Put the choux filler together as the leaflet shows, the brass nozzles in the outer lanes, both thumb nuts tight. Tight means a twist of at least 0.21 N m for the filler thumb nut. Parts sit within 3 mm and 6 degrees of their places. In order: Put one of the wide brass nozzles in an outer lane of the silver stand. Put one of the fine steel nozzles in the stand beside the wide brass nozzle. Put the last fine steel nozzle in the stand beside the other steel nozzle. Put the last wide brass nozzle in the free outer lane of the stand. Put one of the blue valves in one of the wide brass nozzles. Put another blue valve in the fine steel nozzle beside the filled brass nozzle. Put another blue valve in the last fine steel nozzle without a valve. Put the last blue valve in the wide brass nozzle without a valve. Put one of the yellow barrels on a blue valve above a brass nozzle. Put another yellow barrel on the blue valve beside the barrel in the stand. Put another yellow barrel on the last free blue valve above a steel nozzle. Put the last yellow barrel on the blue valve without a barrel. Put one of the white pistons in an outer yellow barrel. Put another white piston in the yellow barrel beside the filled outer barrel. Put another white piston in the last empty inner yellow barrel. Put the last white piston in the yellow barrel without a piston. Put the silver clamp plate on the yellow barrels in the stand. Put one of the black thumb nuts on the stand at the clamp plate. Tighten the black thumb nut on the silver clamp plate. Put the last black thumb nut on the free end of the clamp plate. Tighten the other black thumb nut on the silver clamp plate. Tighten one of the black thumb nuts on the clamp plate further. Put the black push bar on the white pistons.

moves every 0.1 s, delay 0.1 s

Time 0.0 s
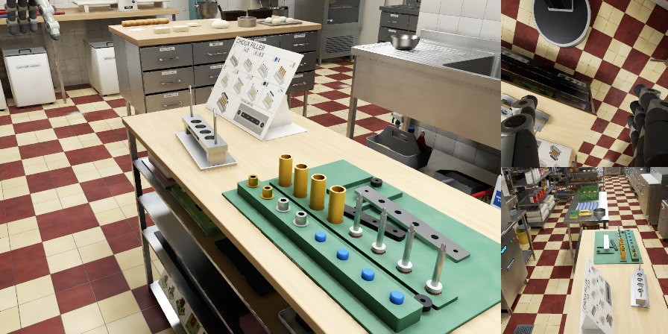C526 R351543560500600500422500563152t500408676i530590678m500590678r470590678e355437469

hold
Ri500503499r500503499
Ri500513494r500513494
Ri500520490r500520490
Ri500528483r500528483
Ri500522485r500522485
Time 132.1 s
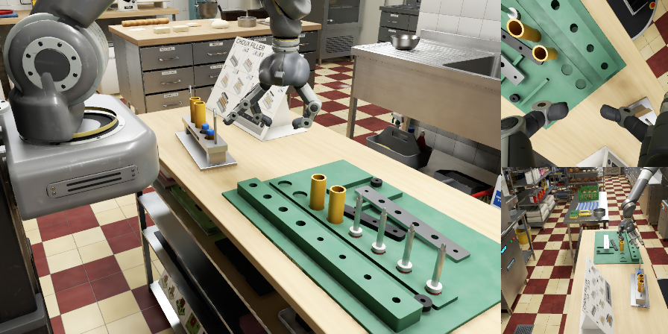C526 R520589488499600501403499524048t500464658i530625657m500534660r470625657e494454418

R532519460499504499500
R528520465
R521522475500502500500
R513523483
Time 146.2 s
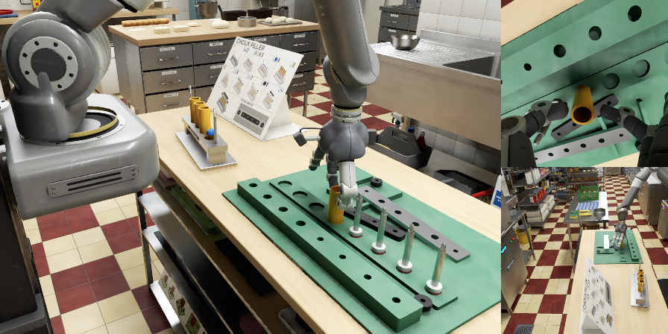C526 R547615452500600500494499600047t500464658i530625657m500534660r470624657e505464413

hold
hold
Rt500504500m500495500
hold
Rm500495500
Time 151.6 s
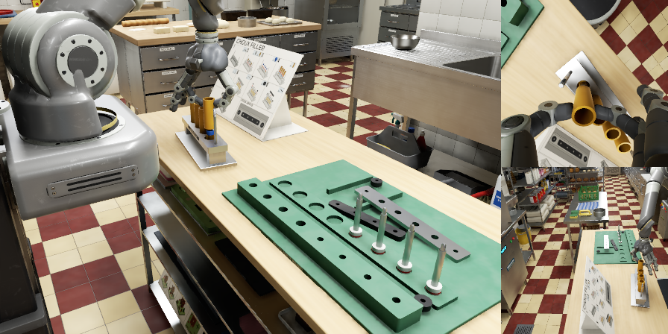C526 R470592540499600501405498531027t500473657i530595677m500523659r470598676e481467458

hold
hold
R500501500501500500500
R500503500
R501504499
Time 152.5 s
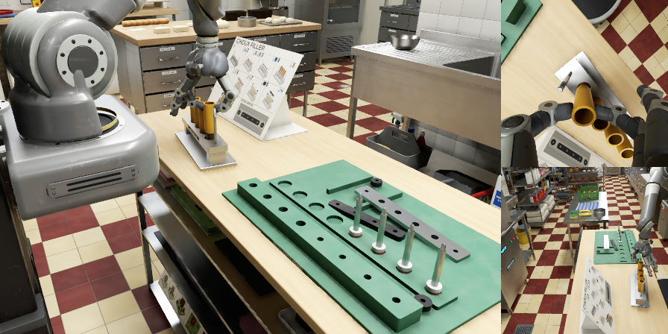C526 R470595540499600501405498531027t500473657i530595677m500523659r470598676e482468459

R500505500
R500505500
R500505500
R500505499
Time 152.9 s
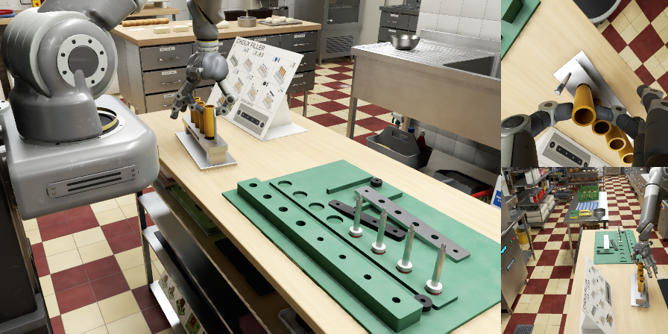C526 R470598540499600501405498531027t500473657i530595677m500523659r470598676e482470460

R500505499
R500505499
R500505500
R501505500
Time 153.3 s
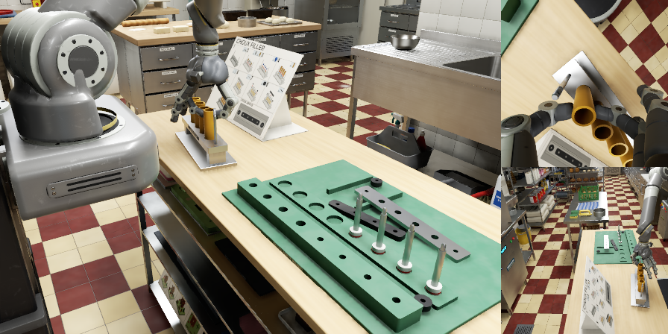C526 R470600540499600501405498531027t500473657i530595677m500523659r470598676e482471461

R501505500
R500503500
hold
hold
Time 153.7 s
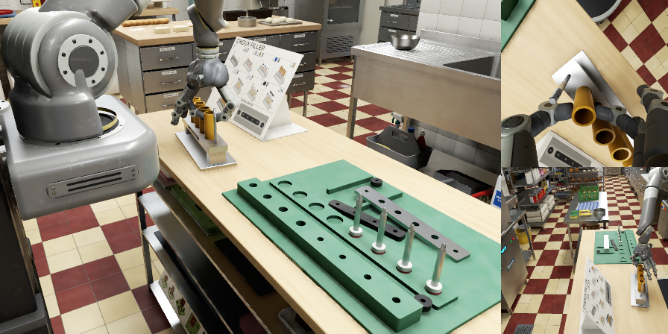C526 R470602540499600501405498531027t500473657i530595677m500523659r470598676e483472462

R500500499t500508497m500486494
R500500500500501500500t500503499m500495498
R500500500t500499500m500501500
R500499500500499500500t500498500m500502500
R500495499t500497500m500503500
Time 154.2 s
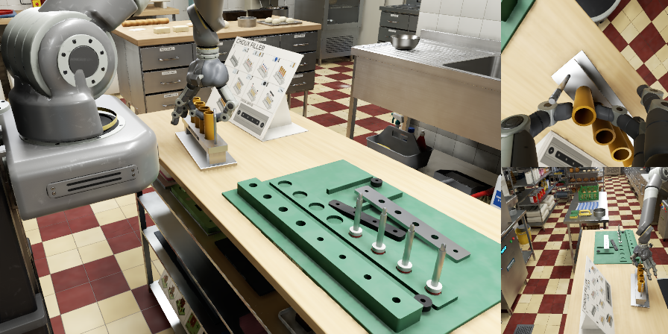C526 R470602540499600501405498531029t500472658i530595677m500524660r470598676e482472462

R500489499t500496500m500503499
R500480500t500491501i500515492m500509500r500513492
R501475499t500493501i500522487r500520487e501489488
R506474495500502500500t500496500i500522486r500520487
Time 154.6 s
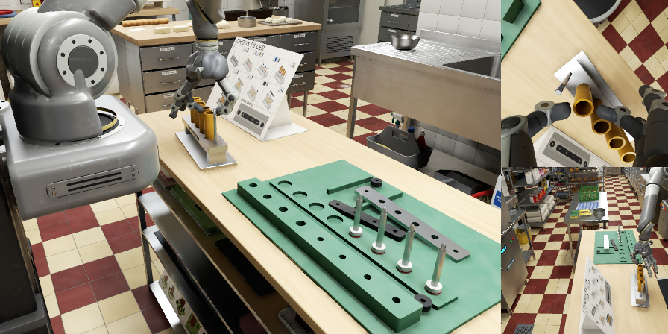C526 R470595540499600502405498531041t500466658i530602673m500530660r470603672e482469460

R513475490500504500500i500515489m500502500r500515489
R522477480500506500500i500510492r500509493
R530480470499509501500i500507495r500506495
R535485462499511501500
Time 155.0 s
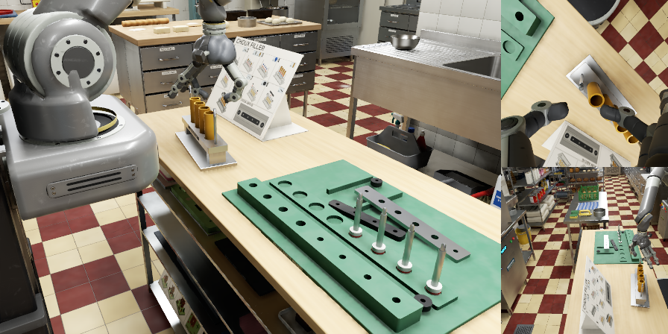C526 R478585533499600502407498538047t500464658i530621660m500534660r470622659e482462451

R537490458499513500500
R537493456499514500500r500501499
R537496455499515500500i500502498
R537499454499516500500
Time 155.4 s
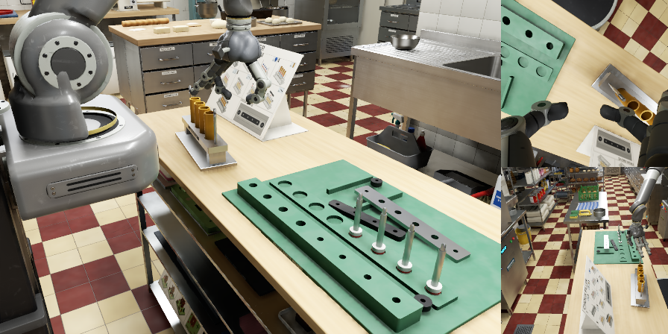C526 R494580514499600502417498556047t500464658i530622659m500534660r470624657e484453436

R537501454499517500500
R536502454499518500500i500503497
R536503455499518500500
R536504454499517500500
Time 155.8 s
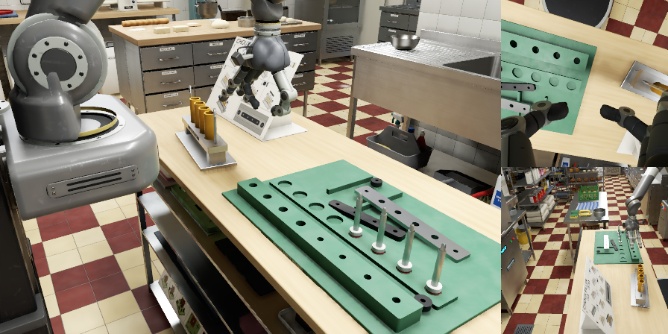C526 R510581493499600502435498576047t500464658i530622659m500534660r470625657e483448423

R536505454499517500500
R536506454499517499500
R536507455499517499500
R535508455499516500500
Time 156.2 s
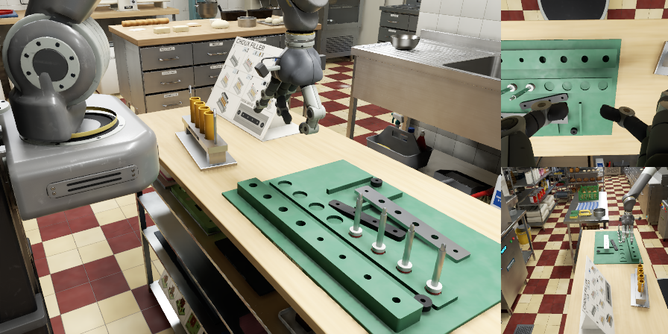C526 R527583473500600501458499591047t500464658i530622659m500534660r470625657e484447414

R536509455500515500500
R537510455500515500500
R536512456499514500500
R533515460499511499500e518512485
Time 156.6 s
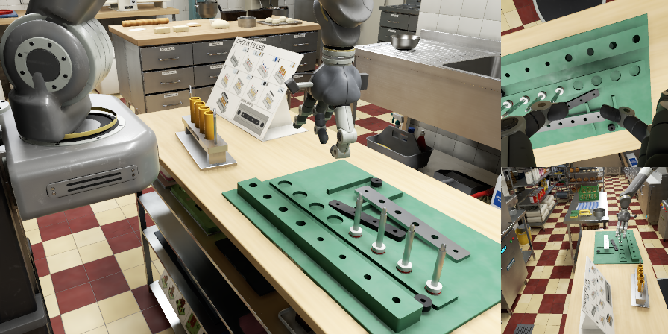C526 R543588452499600501481499598047t500464658i530622659m500534660r470625657e489449407

R529518465499509499500
R521521475500507500500
R513522485500504499500
R506519493
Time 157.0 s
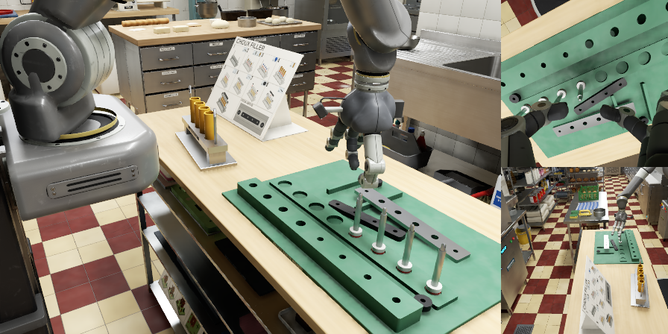C526 R554596439499600501493499600047t500464658i530622659m500534660r470625657e497455401

R502513499
R500506501
R499502500500500500500
hold
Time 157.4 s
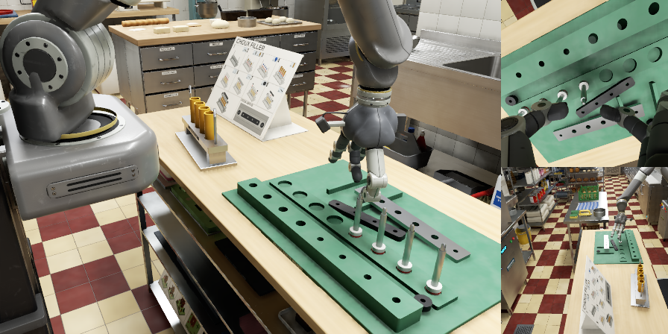C526 R555601438500600500494500600047t500464658i530622659m500534660r470625657e501458402

R500500500
R500501501t500503500i500503498m500496500
R499505500t500509500m500495500
R499511500t500509500
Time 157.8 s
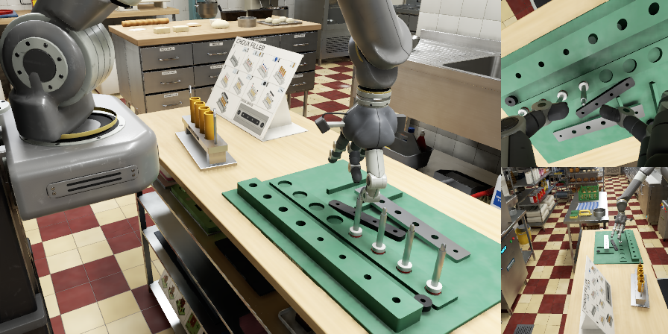C526 R555602438500600500494500600044t500465658i530623658m500532660r470625657e501458402

R499518500t500506500m500495500
R500522500t500503500m500495500
R500519500t500498500m500500501
R500513500t500501499i500498502m500496498r500498502
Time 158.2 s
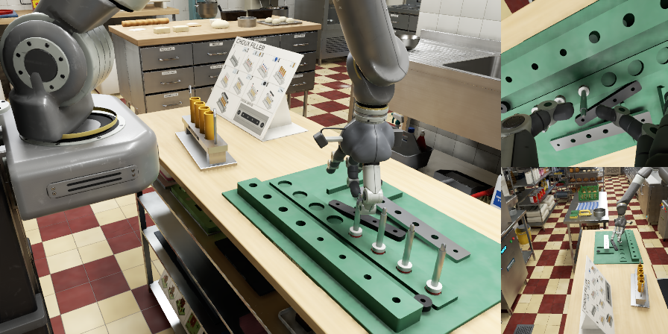C526 R555610438500600500494500600031t500472658i530625657m500526660r470625657e505462403

R500507500t500501500i500501500m500498500r500500499
R500502500t500502499i500499501m500495498r500498501
Rt500506498i500494505m500490497r500494505
Rt500501500i500499500m500499500r500501499
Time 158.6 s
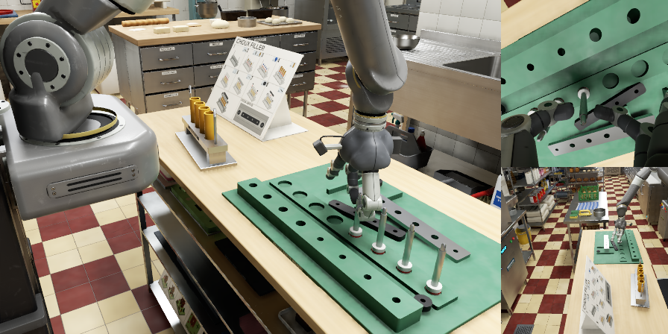C526 R555613438500600500494500600028t500473657i530623658m500523659r470623658e507464404

Rt500502501i500504497m500499502r500503498
Rt500503501m500498502r500504497
hold
Rt500505500m500496500
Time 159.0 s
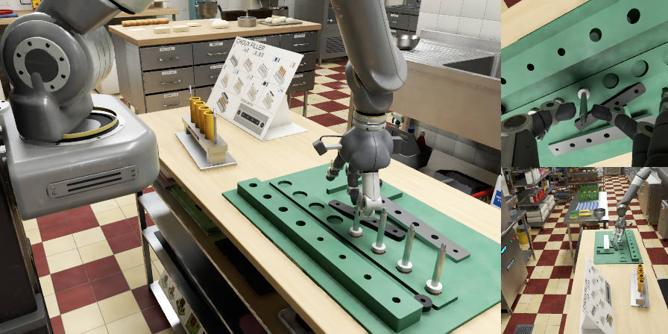C526 R555613438500600500494500600020t500476658i530623658m500519660r470625656e507464404

Rt500505500m500496501
Rm500496501
Rt500504500m500495500
Rt500504500m500495500
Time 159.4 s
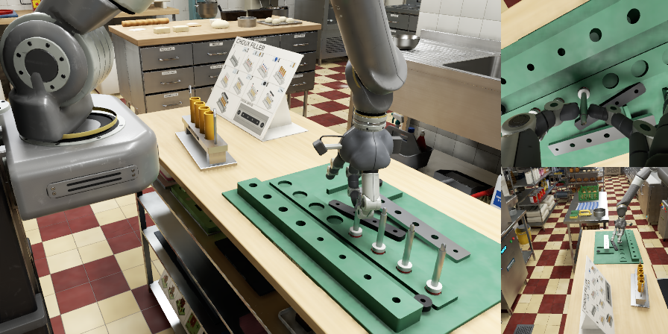C526 R555613438500600500494500600011t500481658i530625657m500515660r470625657e507464404

Rt500500499m500499499
R500497500t500503497i500497503m500493495r500498502
R500493500t500507495i500493506m500486491r500494505
R500489500t500511494m500482489r500491508
R500487500t500510495i500492506r500492507
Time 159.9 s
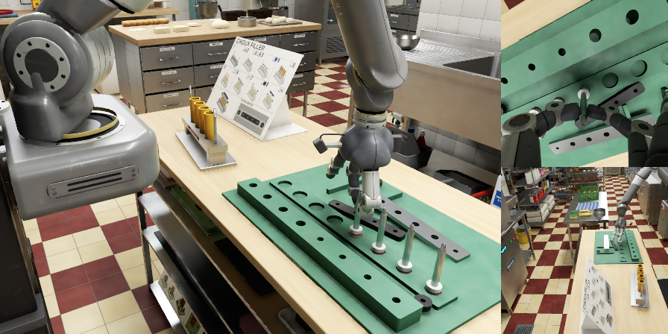C526 R555611438500600500494500600007t500482657i530622659m500512659r470623659e506463403

R500489500499500500500t500511495i500492506m500483491r500492506
R500492500i500492506r500492506
Ri500492505r500494504
R500498500i500492505r500498501
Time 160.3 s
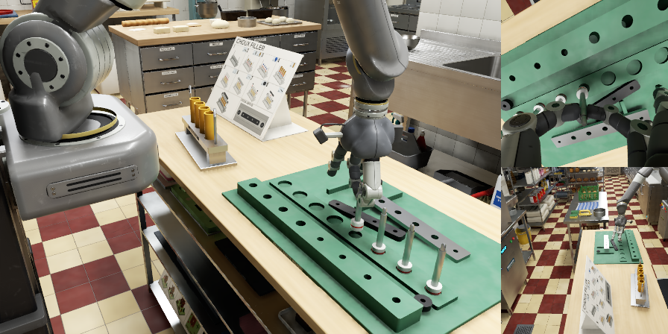C526 R555607438500600500494500600006t500483657i530613667m500512659r470610669e503460403

Ri500492505
Ri500492505m500482490
hold
hold
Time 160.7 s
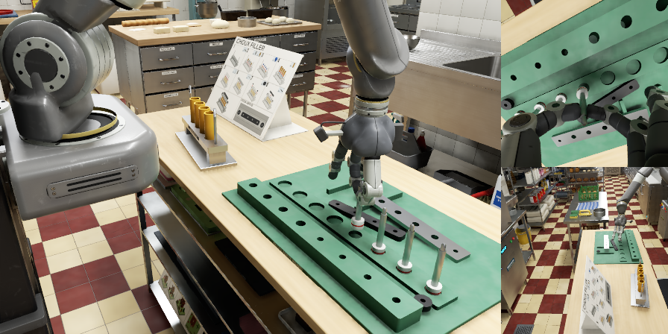C526 R555606438500600500494500600006t500483657i530603673m500512660r470603673e503460403

hold
R499501500
hold
R500500500
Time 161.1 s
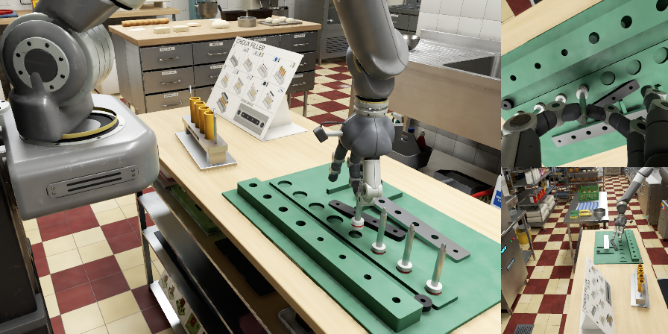C526 R555606438500600500494500600006t500483657i530600675m500512660r470603673e503460403

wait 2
R499494501
R497487504500499500500
R491481511500498500500
R484478520500496500500
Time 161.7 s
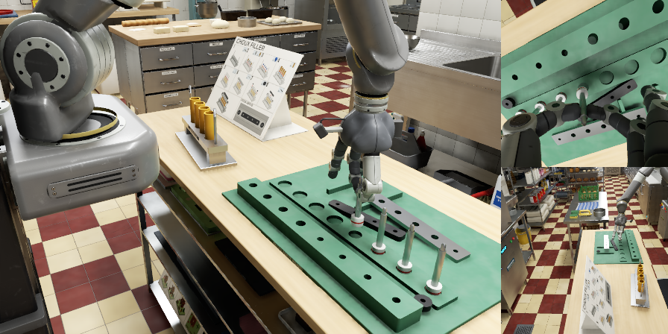C526 R554604439500600500494500600006t500483657i530600675m500512660r470603673e501459403

R476477531500493500500
R470478540501491500500
R466480545501490501500
R465481546500489501500
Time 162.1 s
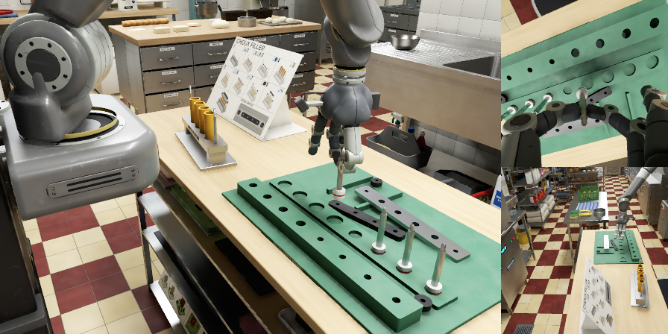C526 R544594452501600500484500599006t500483657i530600675m500512660r470603673e493452407

R465482548500487501500
R465483548501487501500
R465484548501486501500
R465484548501485501500
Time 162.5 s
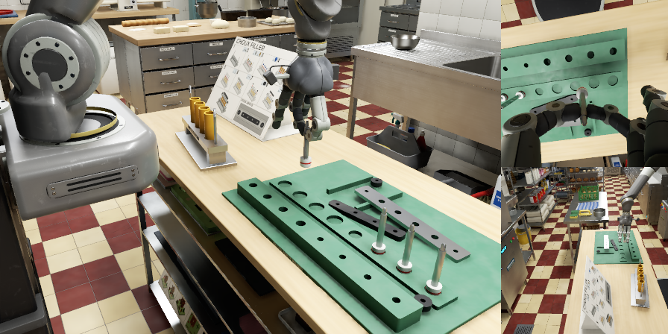C526 R528586473500600501465499594006t500483657i530600675m500512660r470603673e486448415

R465485549501485501500
R465486549500485501500
R465486549500485500500
R464486549501485500500
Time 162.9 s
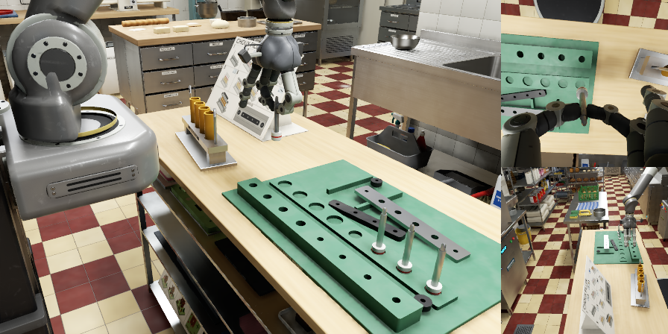C526 R513579495499600501444498583006t500483657i530600675m500512660r470603673e483448423

R464487549501484501500
R465488549501484501500e503512524
R465489550501484501500
R464489549501485501500
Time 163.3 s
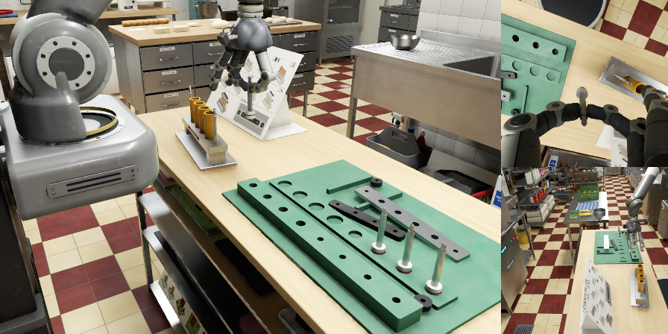C526 R497573517498600501426498567006t500483657i530600675m500512660r470603673e482452434

R464490550501485501500
R464491550501486501500
R464494550501487500500
R464496550501487500500
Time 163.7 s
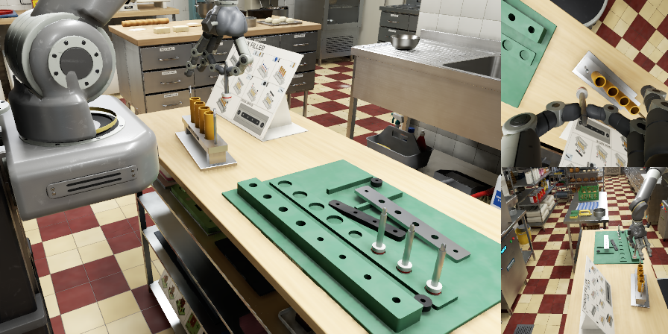C526 R480568540496600501412496548006t500483657i530600675m500512660r470603673e481459448

R464498550501487501500
R465501549501488501500
R469507544501491500500
R474511537501493500500
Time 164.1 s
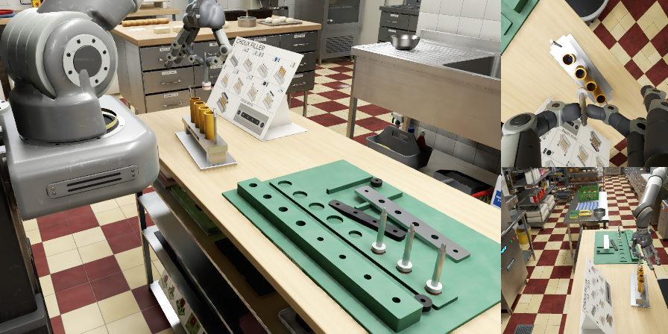C526 R464567562495600500405495530005t500483657i530600675m500512660r470603673e474472467

R482514526501495500500
R490516515501497500500
R497515506
R499512502
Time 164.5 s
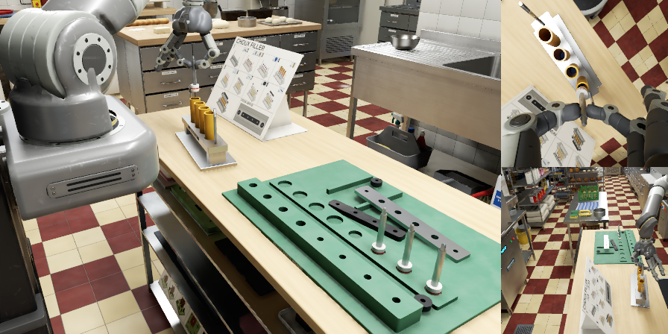C526 R455574574495600499403495522005t500483657i530600675m500512660r470603673e468483478

R500506500
hold
hold
hold
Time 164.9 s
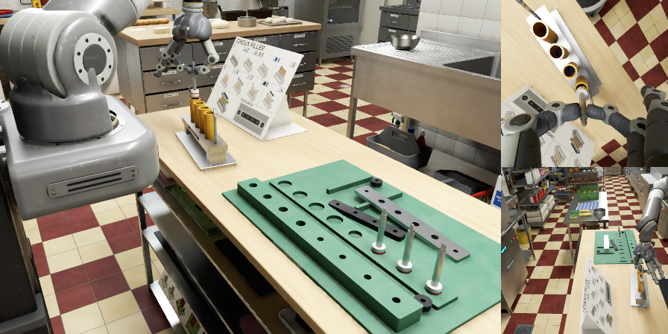C526 R455577575495600500403495522005t500483657i530600675m500512660r470603673e468485479

hold
R500501498
R500503497501500500500
R500504497
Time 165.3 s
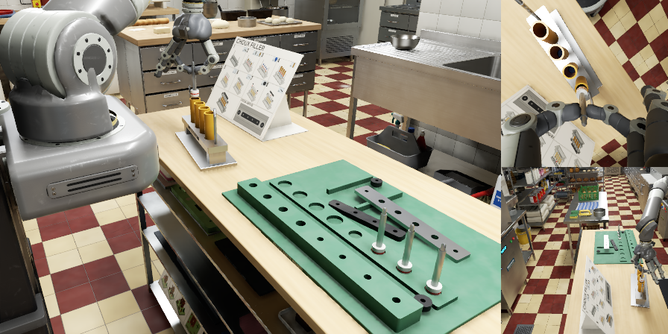C526 R455577574495600500403495522005t500483657i530600675m500512660r470603673e468484479

R500504499
R500505500
R500505500
R501505499
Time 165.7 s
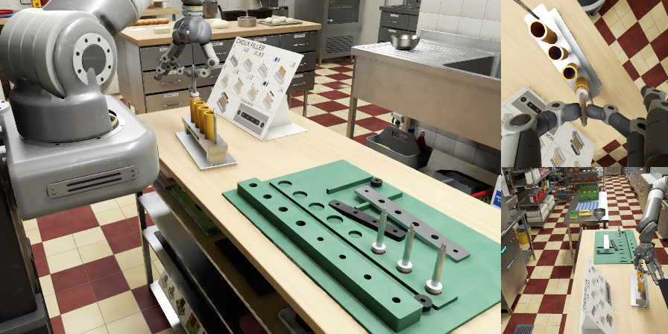C526 R455580574495600501403495522005t500483657i530600675m500512660r470603673e469484478

R500505499
R500505500
R500505500
R500505500
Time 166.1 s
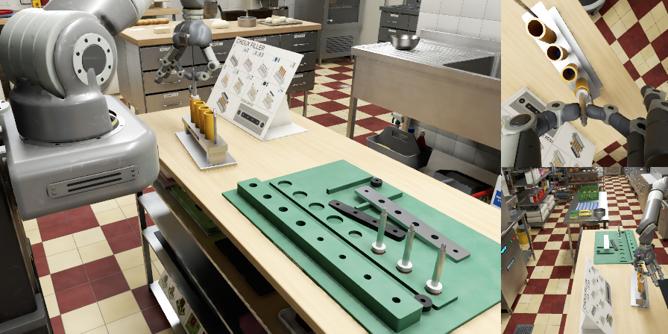C526 R455582574495600501403495522005t500483657i530600675m500512660r470603673e469485479

R500505499
R500505500
R500505500
R500504500
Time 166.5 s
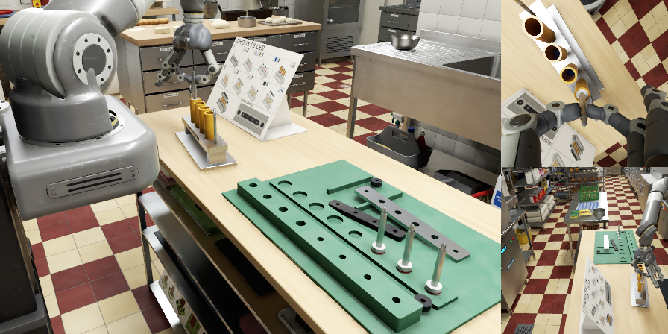C526 R455584574495600501403495522005t500483657i530600675m500512660r470603673e469486479

R500504499
R500505499
R501505500e504505501
R501504500
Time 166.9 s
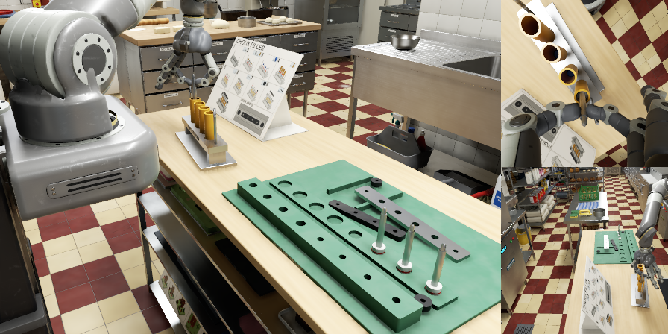C526 R455587574495600501403495522005t500483657i530600675m500512660r470603673e470487480

R501504500
R500505500
R499505500
R500505500
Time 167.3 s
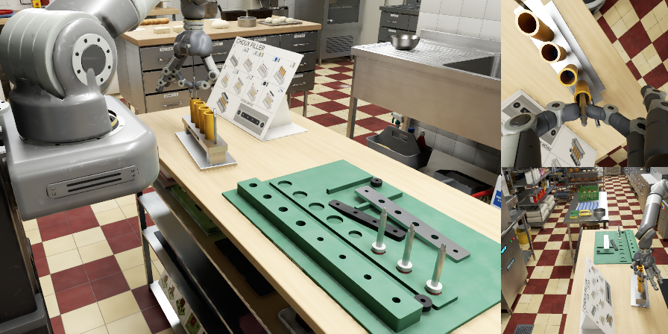C526 R455589574495600501403495522005t500483657i530600675m500512660r470603673e471489480

R500505499
R500505499
R501504500
R501502500
